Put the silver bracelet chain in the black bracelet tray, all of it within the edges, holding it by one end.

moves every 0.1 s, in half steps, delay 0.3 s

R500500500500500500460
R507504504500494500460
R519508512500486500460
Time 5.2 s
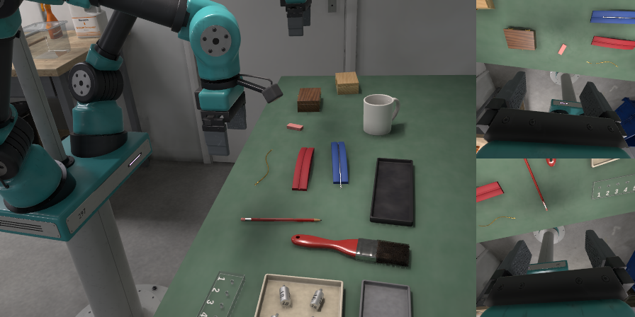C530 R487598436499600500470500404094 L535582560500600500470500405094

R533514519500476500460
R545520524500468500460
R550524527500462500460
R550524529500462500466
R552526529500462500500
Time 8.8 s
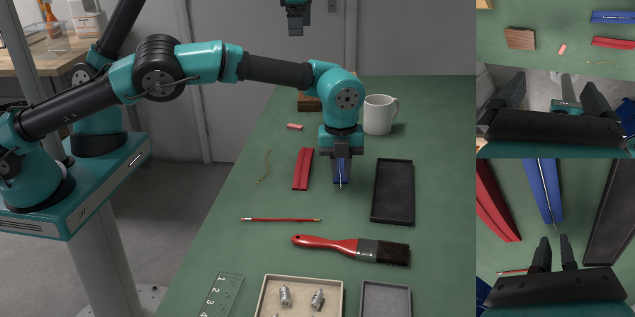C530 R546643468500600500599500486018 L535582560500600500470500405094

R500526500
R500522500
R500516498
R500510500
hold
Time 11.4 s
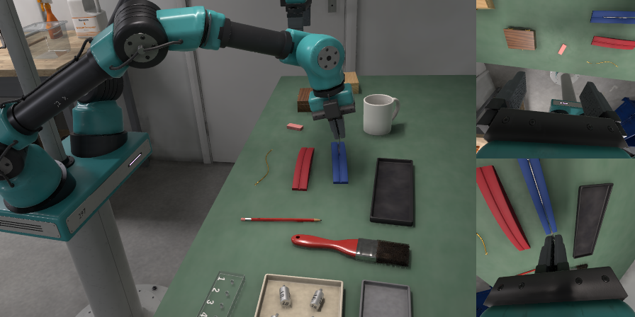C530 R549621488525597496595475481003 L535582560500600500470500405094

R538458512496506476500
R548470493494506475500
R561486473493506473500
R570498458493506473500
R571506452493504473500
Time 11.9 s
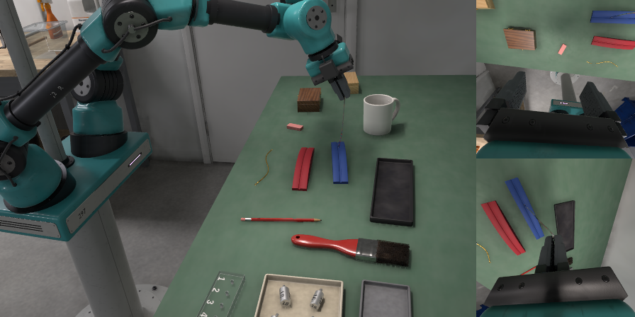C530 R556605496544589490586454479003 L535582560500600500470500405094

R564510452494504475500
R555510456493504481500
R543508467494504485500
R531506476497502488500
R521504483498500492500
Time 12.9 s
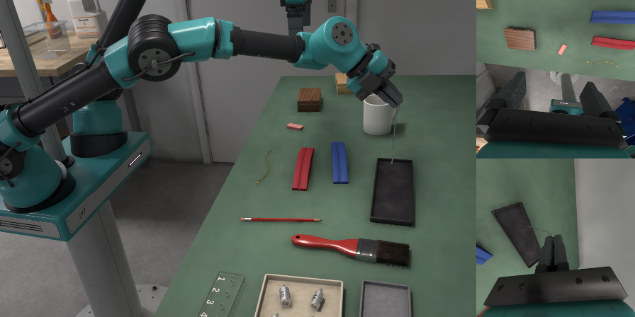C530 R580607480568571480568429479003 L535582560500600500470500405094

R500500500
hold
hold
R499504496
R498510490499500502500
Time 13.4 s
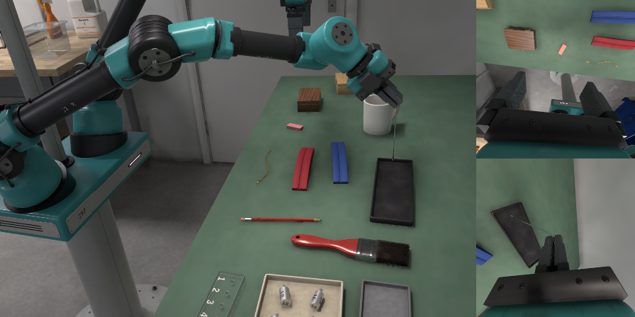C530 R580607480568571479567429479003 L535582560500600500470500405094

R494520483501500504500
R492530475501500506500
R489538464502500510500
R485548456503500512500
R483558446503500514500
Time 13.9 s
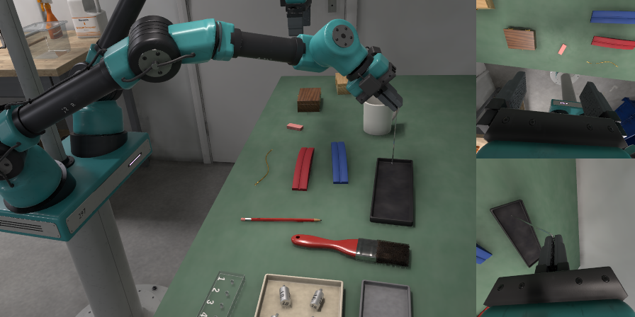C530 R579609478567572479568430479003 L535582560500600500470500405094

R482566443505500513500
R481570439506500515500
R479570437504500516500
R479572437504502516500
R482568441505502513500
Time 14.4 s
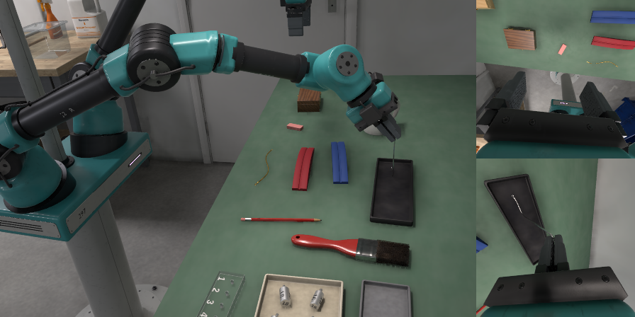C530 R575623465559579482575438477003 L535582560500600500470500405094

R483562446505500513500
R484552452503500512500
R489542462502500510500
R490534467502500508500
R493524479501500506500
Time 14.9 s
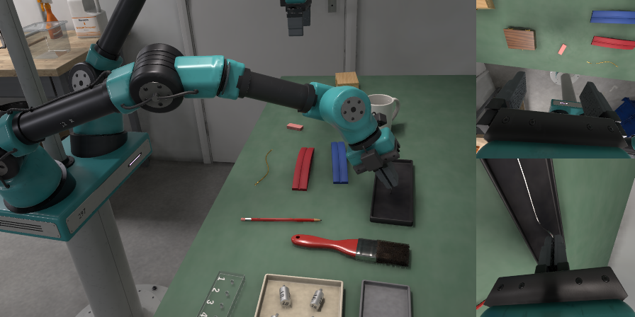C530 R570642449548587485583450474003 L535582560500600500470500405094

R497512486
R499506494
hold
hold
hold
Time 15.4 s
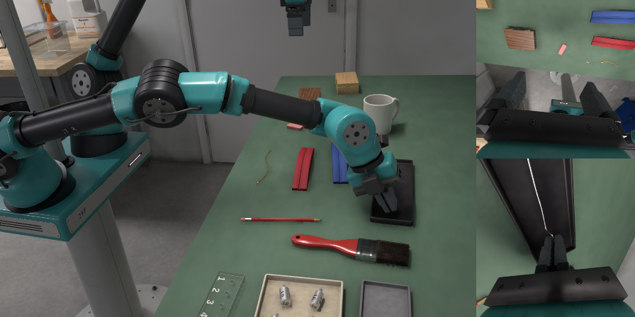C530 R567650442542590487586456473003 L535582560500600500470500405094

R500500502500500500512
hold
R500500500
hold
hold
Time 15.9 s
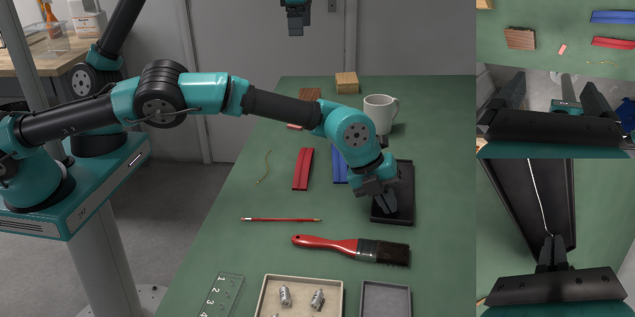C530 R567650442542590487586456473003 L535582560500600500470500405094

hold
hold
hold
R498496500
R494486501
R486468503
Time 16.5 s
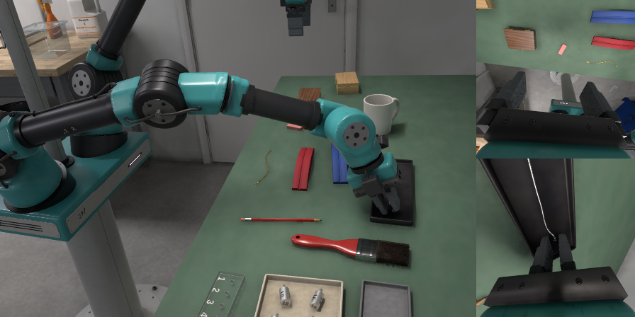C530 R567650442542590487586456473015 L535582560500600500470500405094

R476448504
R469432499
R466420494
R469420489
R474432488
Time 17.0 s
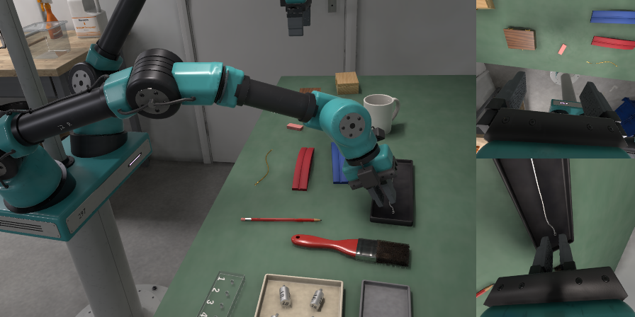C530 R564641442542590487586456473015 L535582560500600500470500405094

R481450488
R487466491
R493484496
hold
hold
